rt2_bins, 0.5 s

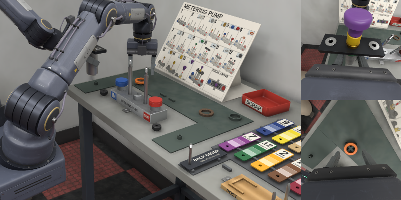R 613 -33 52, 0 0 -100, 71 -70 0, 70. L 418 15 124, 81 -11 -57, -13 -99 0, 40. Base. Camera -420 -1111 620, 64 64 -42, 71 -70 3

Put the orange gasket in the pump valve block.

0 128 128 107 129 127 128 166 128 128 128 128 128 128 189 128 128 128
